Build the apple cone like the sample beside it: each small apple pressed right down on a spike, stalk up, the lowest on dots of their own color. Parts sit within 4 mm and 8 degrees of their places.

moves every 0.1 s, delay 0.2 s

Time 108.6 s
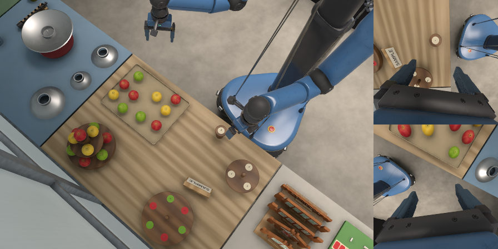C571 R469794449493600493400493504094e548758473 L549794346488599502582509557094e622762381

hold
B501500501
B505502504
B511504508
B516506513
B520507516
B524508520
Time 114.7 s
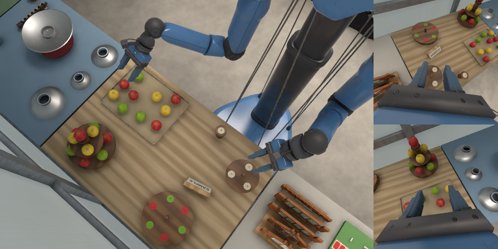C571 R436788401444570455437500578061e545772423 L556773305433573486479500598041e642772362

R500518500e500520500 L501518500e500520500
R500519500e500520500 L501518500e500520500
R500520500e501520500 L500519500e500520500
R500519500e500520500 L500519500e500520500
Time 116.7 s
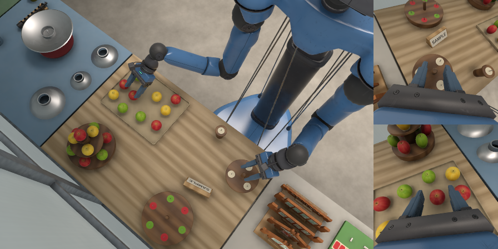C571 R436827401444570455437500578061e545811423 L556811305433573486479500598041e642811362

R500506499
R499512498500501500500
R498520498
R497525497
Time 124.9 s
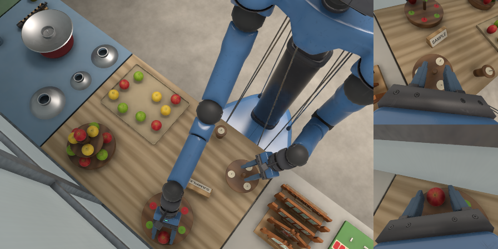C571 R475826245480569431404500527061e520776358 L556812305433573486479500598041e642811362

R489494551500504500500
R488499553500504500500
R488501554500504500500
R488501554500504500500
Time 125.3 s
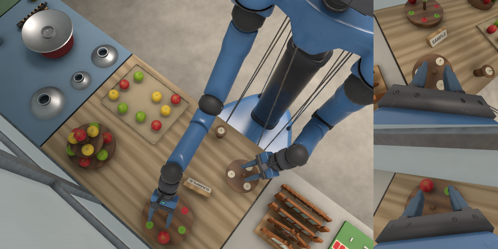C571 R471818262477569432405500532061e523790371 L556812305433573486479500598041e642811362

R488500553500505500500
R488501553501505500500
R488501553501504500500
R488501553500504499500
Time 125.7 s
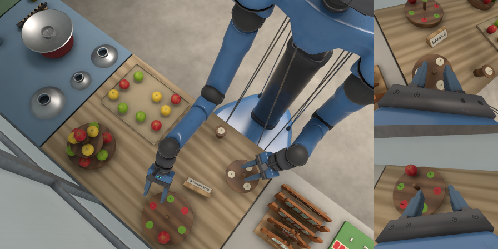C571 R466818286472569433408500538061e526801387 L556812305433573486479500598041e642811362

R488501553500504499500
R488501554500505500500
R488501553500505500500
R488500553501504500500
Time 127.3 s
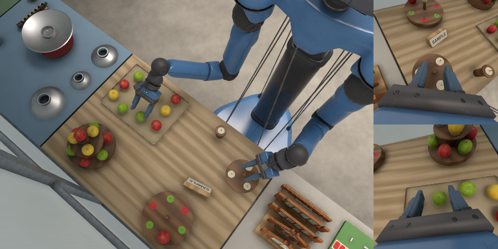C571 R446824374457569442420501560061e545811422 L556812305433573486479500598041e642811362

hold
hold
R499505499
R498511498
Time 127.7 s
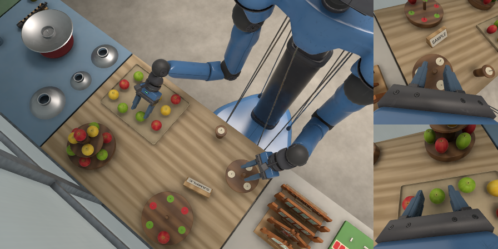C571 R446827375456570444421500562061e547811422 L556812305433573486479500598041e642811362

R497519496
R497524495
R498521497
R499514498
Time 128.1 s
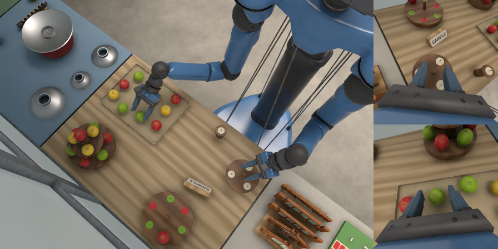C571 R445832374456570444421500562061e547811422 L556812305433573486479500598041e642811362

R499506499
R500502500
hold
R500500500500500500480
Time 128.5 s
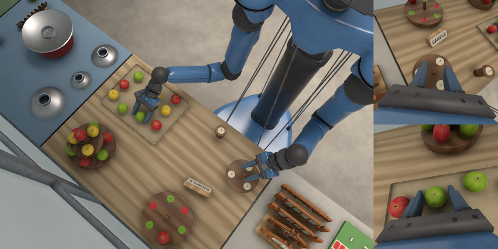C571 R444839373456570444421500562061e548811422 L556812305433573486479500598041e642811362

hold
R500499500
hold
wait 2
R500499500
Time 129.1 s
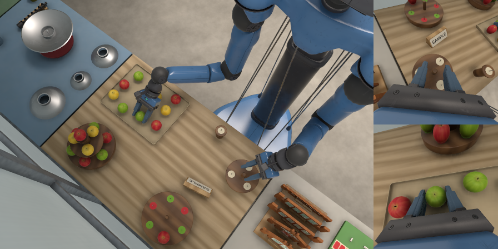C571 R444839373456570444421500562047e548811422 L556812305433573486479500598041e642811362

R500492499
R501483496
R503474484500498500500
R504468471500495500500
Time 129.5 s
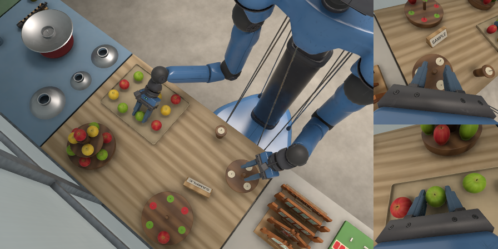C571 R444836373456570444421500562047e547811422 L556812305433573486479500598041e642811362

R505472459500494500500
R506481451499493500500
R507488447499493500500
R507493446500493500500
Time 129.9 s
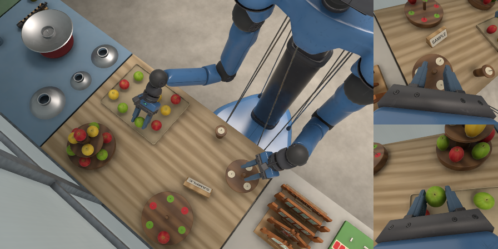C571 R446825359460570441417500556047e542811420 L556812305433573486479500598041e642811362

R507497447500493500500
R507498446499493500500
R507499446499494500500
R507500446500494500500
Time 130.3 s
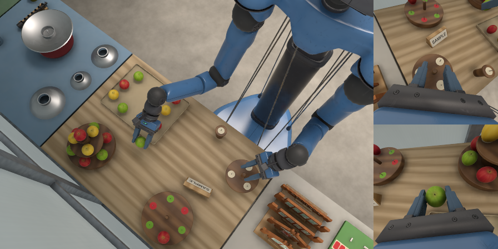C571 R449822335466570437412500547047e534809413 L556812305433573486479500598041e642811362

R507500446500493500500
R507499446500493500500
R507499446500493500500
R507500447499493501500
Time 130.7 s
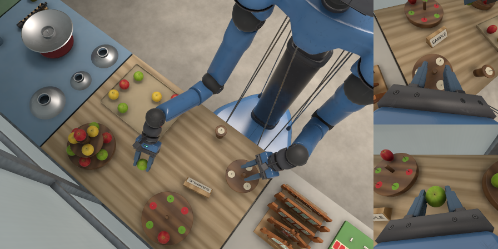C571 R453822311473570434408500538047e527806402 L556812305433573486479500598041e642811362

R507500447499493501500
R507499447500494500500
R507499446500494500500
R507500447500493500500
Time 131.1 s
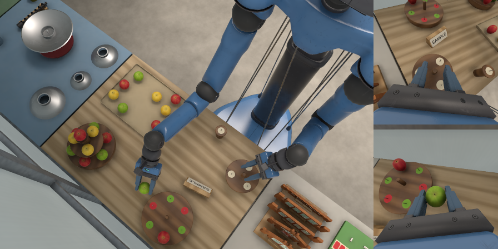C571 R456822287480570431404500528047e520799388 L556812305433573486479500598041e642811362

R506500449500493500500
R505499453500494500500
R504499465499496500500
R503499478499498500500
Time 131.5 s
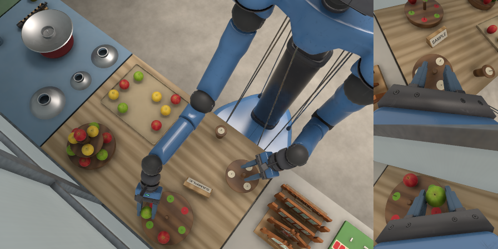C571 R459822263487570430402500518047e514786372 L556812305433573486479500598041e642811362

R500500491500499500500
hold
hold
hold
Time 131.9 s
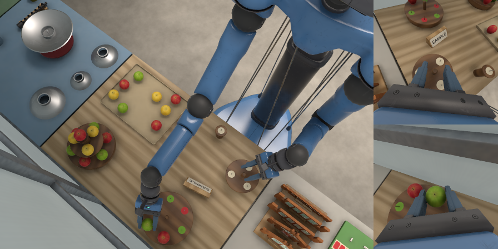C571 R460822255489570429401500515047e511777363 L556812305433573486479500598041e642811362

hold
hold
R501508500
R501517500
R501520500
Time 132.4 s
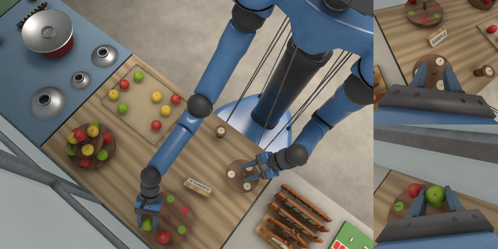C571 R460822255489570429401500515047e511777363 L556812305433573486479500598041e642811362

R500520500
R500519499
R500518499
R500517499
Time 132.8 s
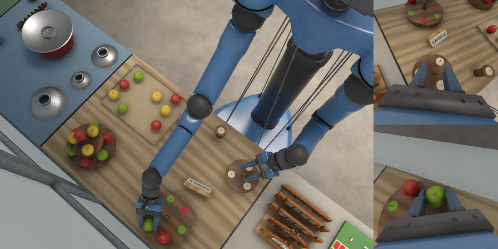C571 R461830255489570429401500515047e511775362 L556812305433573486479500598041e642811362

R499520500
R499516500
R499511500
R500504501
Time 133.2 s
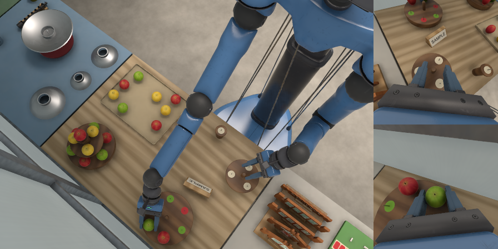C571 R461832255489568427401500515047e509771360 L557811307433573486479500598041e642811362

R500498501
R500497500
hold
hold
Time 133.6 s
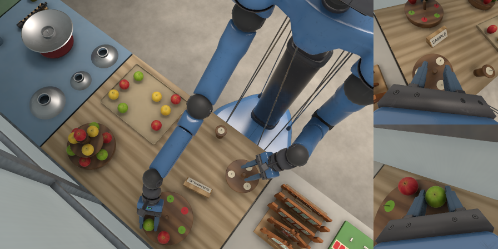C571 R461832255489569429401500515047e511775362 L556812305433573486479500598041e642811362

hold
R500499500
R500501500500500500514
hold
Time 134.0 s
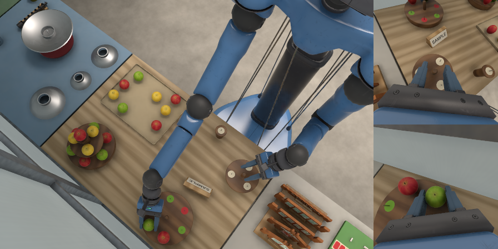C571 R461832255489570429401500515047e511775362 L556812305433573486479500598041e642811362

hold
hold
hold
hold
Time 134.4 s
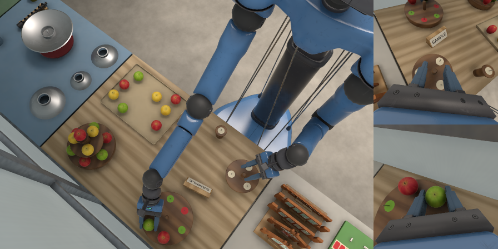C571 R461832255489570429401500515047e510774362 L556811305433573486479500598041e642811362

R500498501
R500492501
R500485504
R498483516500502500500
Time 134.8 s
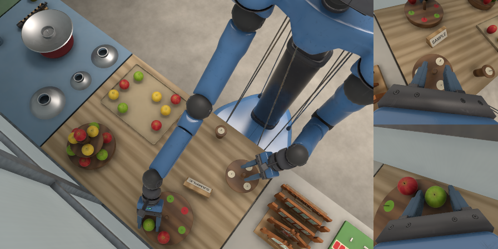C571 R461832255489570429401500515061e510774362 L556812305433573486479500598041e642811362

R496485530500504500500
R495489542499507500500
R494495550499508500500
R494500555500509500500
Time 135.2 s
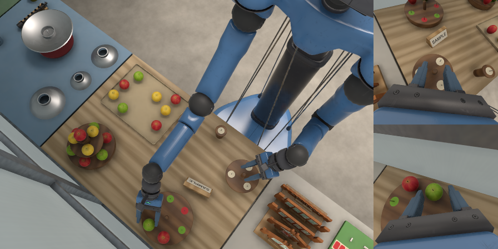C571 R460826262487570430402500518061e513783369 L556812305433573486479500598041e642811362

R494500556500509500500
R494501555500509500500
R493501555500509500500
R493500556500509500500
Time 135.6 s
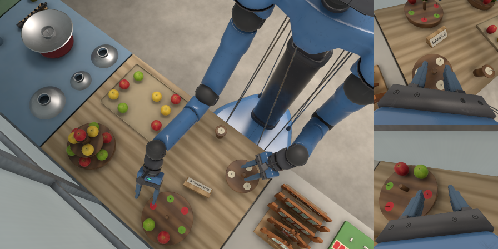C571 R457824285477569431405500531061e520798386 L556812305433573486479500598041e642811362

R493501556501509500500
R493501556501509499500
R493501556500509500500
R493501556500509500500
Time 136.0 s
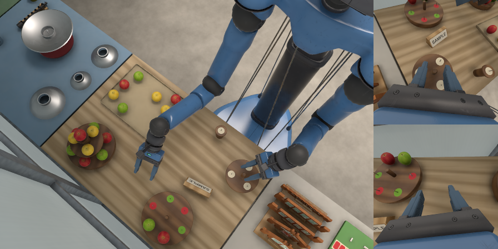C571 R454824309468569435410500544061e528806400 L556812305433573486479500598041e642811362

R493501556500509500500
R494500556500509500500
R494500556500510500500
R493500556501510500500
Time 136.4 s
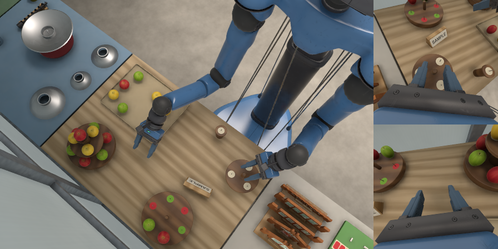C571 R451824333460569440417500555061e536810412 L556812305433573486479500598041e642811362

R493501556501509500500
R493501556500509500500
R493501556500509500500
R493501557501509500500
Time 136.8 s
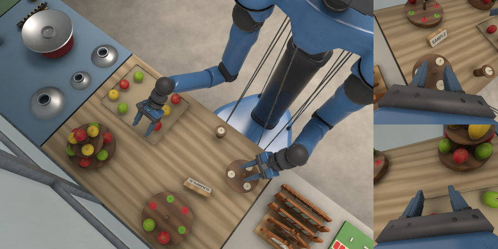C571 R449824358452569446425500566061e545811420 L556812305433573486479500598041e642811362

R494500557501510500500
R494500556500510500500
R494501556500509500500
R493501556501509500500
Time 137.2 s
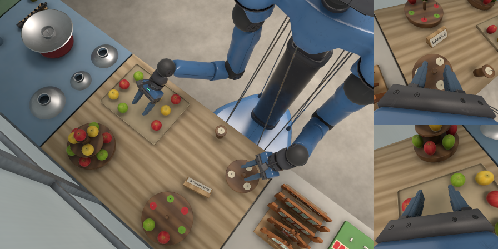C571 R446824383445569453435500576061e552812423 L556812305433573486479500598041e642811362

R493500557501510500500
R494500556500509500500
R494501554500509500500
R495504543501507500500
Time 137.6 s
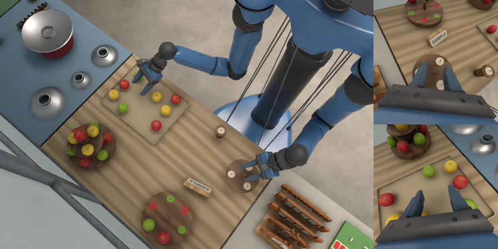C571 R443824407439569461446500584061e553812422 L556812305433573486479500598041e642811362

R497508527501505500500
R498507513500503500500
hold
hold
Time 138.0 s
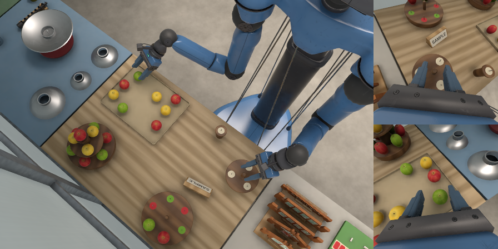C571 R441826425436569468455500589061e551812423 L556812306433573486479500598041e642811362

R500501500
R499505500
R497511499
R496519498
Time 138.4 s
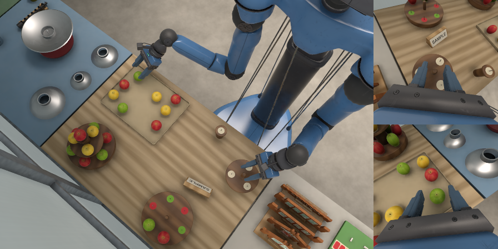C571 R441827426435569468456500590061e551812423 L556812305433573486479500598041e642811362

R495524497
R496521498
R497514499
R499507500
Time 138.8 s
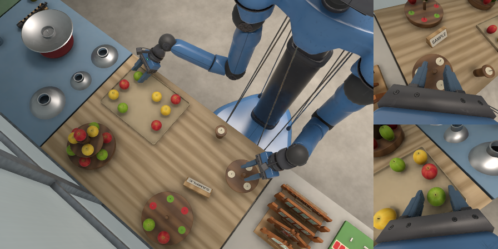C571 R439836425436569468456500590061e552812422 L556812305433573486479500598041e642811362

hold
hold
R500499500500500500480
hold
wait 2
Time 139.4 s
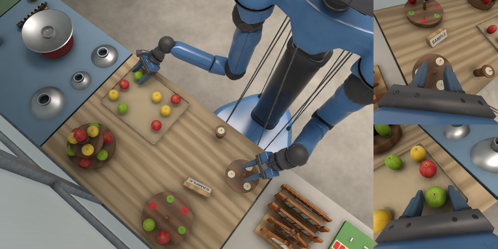C571 R439839425435569468456500590061e552812422 L556812305433573486479500598041e642811362

hold
hold
R500499500
R501492499
R501482496
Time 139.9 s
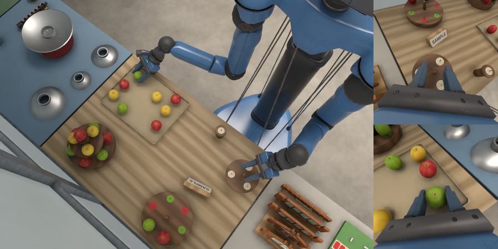C571 R439839425435569468456500590047e552812422 L556812305433573486479500598041e642811362

R504471486500497500500
R508464474500493500500
R511468462500491500500
R514477452500490500500
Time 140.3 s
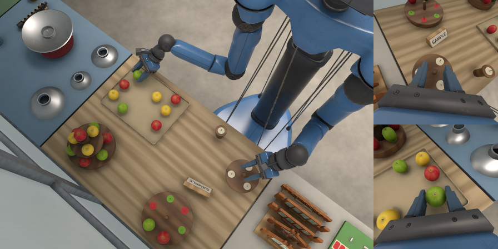C571 R439831423436569467454500589047e552812423 L556812305433573486479500598041e642811362

R516486447500489500500
R516492446500489500500
R516496446499489500500
R517498446499489500500
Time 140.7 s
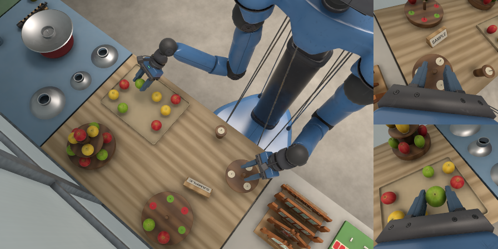C571 R445821403441570459442499582047e553812423 L556812305433573486479500598041e642811362

R517500445499489500500
R516501445500489500500
R516500445500489500500
R517500446499489500500
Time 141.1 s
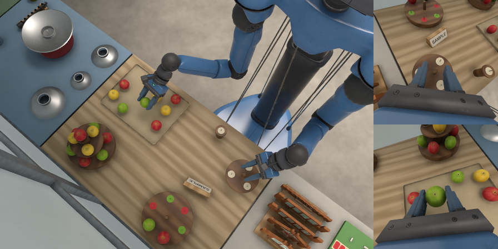C571 R453819379449570450430499571047e554811423 L556812305433573486479500598041e642811362

R517500446499489500500
R517500445499489500500
R517500445500489499500
R516500446500489499500
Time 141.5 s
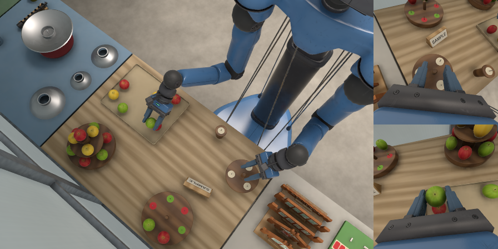C571 R460819355457569442419499559047e550812422 L556812305433573486479500598041e642811362

R516500446500489500500
R517500446499489500500
R517500446499489500500
R517500446500490500500
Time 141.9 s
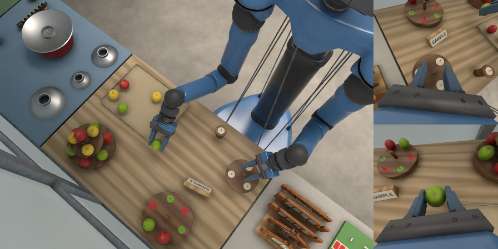C571 R467820331467570436411500545047e543811416 L556812305433573486479500598041e642811362

R517500446500490500500
R516500446499489500500
R516500446499489500500
R517500446500489500500
